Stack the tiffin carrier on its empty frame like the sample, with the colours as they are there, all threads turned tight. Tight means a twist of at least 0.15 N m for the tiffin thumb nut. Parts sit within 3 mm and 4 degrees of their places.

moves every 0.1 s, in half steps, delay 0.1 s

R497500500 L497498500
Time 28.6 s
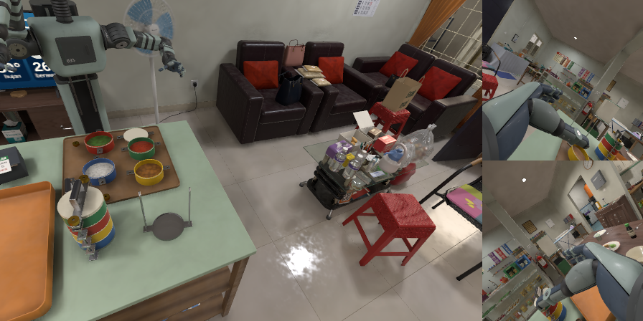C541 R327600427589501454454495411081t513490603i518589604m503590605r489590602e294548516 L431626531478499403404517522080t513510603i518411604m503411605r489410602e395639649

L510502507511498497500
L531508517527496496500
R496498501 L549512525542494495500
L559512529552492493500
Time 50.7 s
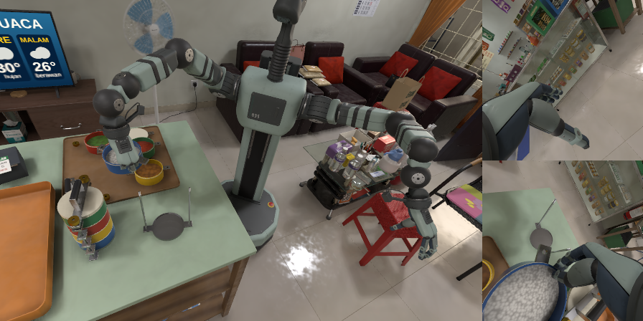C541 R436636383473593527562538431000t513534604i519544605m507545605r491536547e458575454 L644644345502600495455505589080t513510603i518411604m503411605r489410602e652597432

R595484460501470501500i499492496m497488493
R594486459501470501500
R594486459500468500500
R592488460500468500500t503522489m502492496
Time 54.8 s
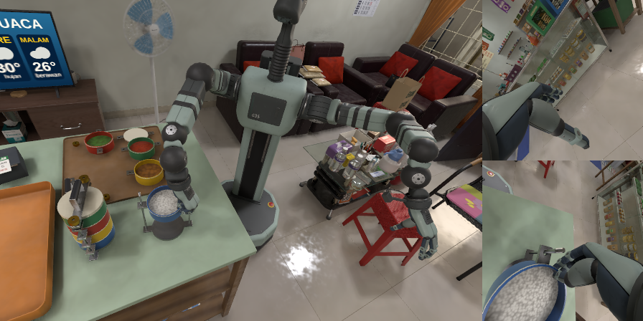C541 R475664368461592507586539468000t510534604i519544605m504545605r491536547e478584438 L644644344502600495455505589080t513510603i518411604m503411605r489410602e652597432

R501570504e492542483
R500570506t503522489i499492496e499546482
R500564503e502546482
R500554503e502542484
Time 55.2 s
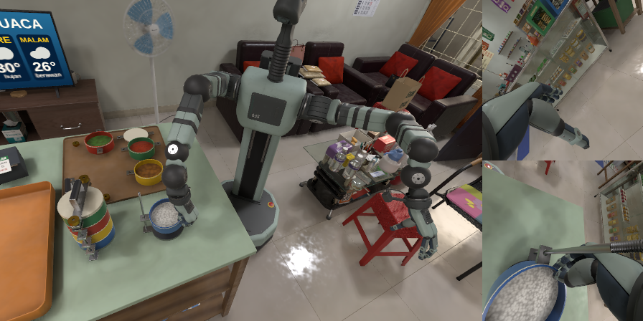C541 R475681368461592507586539468000t511534604i520544605m504545605r491536547e476593434 L644644344502600495455505589080t513510603i518411604m503411605r489410602e652597432

R500538503e503534489
R500522503e501524493
R499508504e501514496
Re500510497
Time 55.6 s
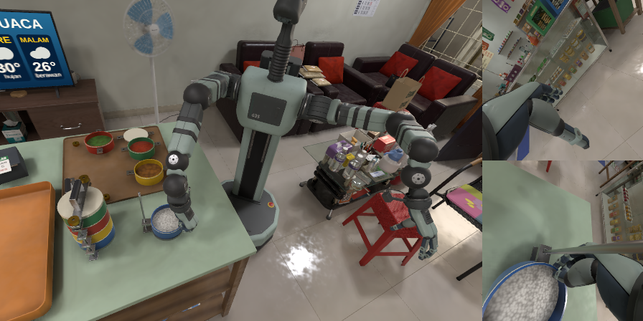C541 R475688367461592507586539468000t512535604i520544604m504544604r491536547e477599432 L644644345502600495455505589080t513510603i518411604m503411605r489410602e652597432

hold
hold
R499504504500500500500t501517493i498494498m500493497
Rt500506498i499498499m500498499
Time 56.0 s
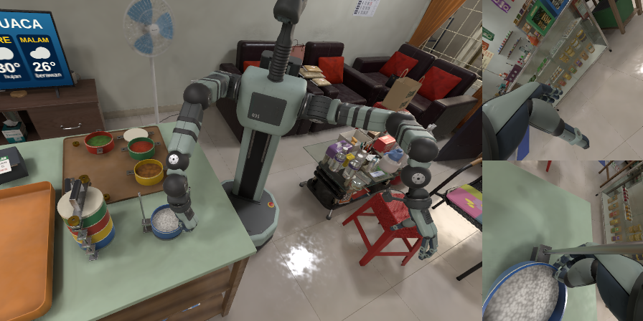C541 R475688367461592507586539467000t512534604i520544604m504544604r491536547e476599432 L644644345502600495455505589080t513510603i518411604m503411605r489410602e652597432

Rt500499500i500501500m500501500
R499504504501500499500
Ri500501500m500502500
Rt500500499i500501500m500502500
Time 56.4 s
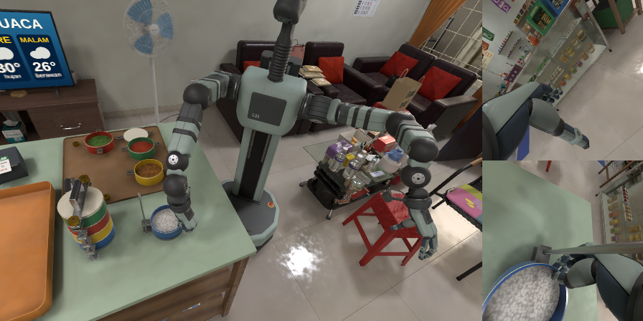C541 R475689368461592507586539468001t512532604i520545604m504545604r491536547e476599432 L644644344502600495455505589080t513510603i518411604m503411605r489410602e652597431

Rt500498499i501504500m500504500
Rt500493500i501508500m500507501r500499502
Rt501489500i500511501m501510501r500499504
Rt501489501i499511501m501511501r500499504
